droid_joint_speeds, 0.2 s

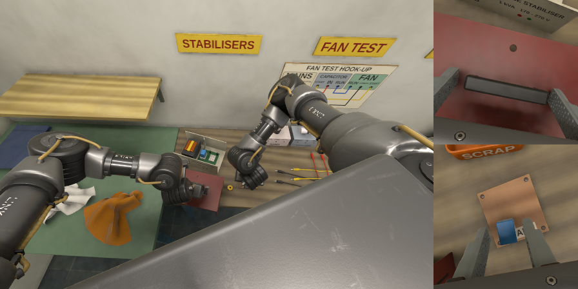R joints 70 21 -134 119 -69 -55 47, 343 -262 62, 29 -19 -94, -53 -85 0, 40. L joints 70 0 -118 107 -58 -50 -24, 382 -26 106, 34 -23 -91, -56 -83 0, 110. Torso joints 908. Base. Head -22 56. Camera 116 -26 791, 51 -20 -83, -37 -93 0

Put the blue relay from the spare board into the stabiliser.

[-0.28, 0.20, 0.31, -0.21, 0.03, -0.11, -0.44, 0.63, -0.01, 0.00, -0.01, -0.01, 0.02, 0.00, -0.02, 0.00, 0.004, 0.000, 0.000, 0.00, 0.00, 0.00]
